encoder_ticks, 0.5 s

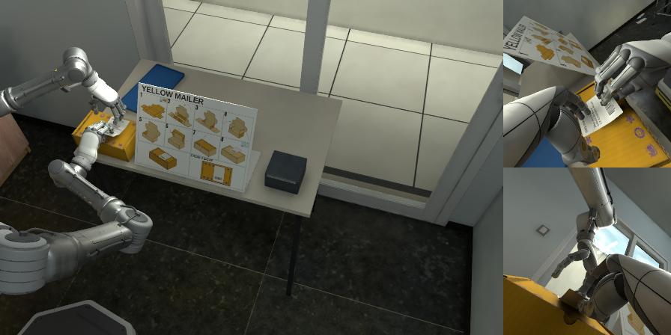R joints 44 9 -71 91 125 75 -87, 658 141 894, 87 14 -47, 47 2 88, 13, tips 16 35 134, 24 63 135, 7 63 135, -11 58 130. L joints 54 33 -38 78 70 -85 -36, 718 185 897, -6 25 -97, -24 94 26, 61, tips 12 -13 134, 25 -90 135, 6 -90 135, -12 -89 131. Torso joints 750. Base. Camera -37 -855 2090, 53 30 -79, 49 -87 -1
2548,2146,1240,3078,3465,2906,1057,13,16,35,134,24,63,135,7,63,135,-11,58,130,2660,2423,1614,2932,2845,1080,1642,61,12,-13,134,25,-90,135,6,-90,135,-12,-89,131,750,0,0,2048

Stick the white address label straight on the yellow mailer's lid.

2548,2146,1241,3078,3465,2905,1056,22,15,29,134,25,66,135,7,66,135,-11,67,131,2632,2438,1617,3000,2839,1071,1680,60,13,-14,134,25,-88,135,6,-90,135,-12,-89,131,751,0,0,2048
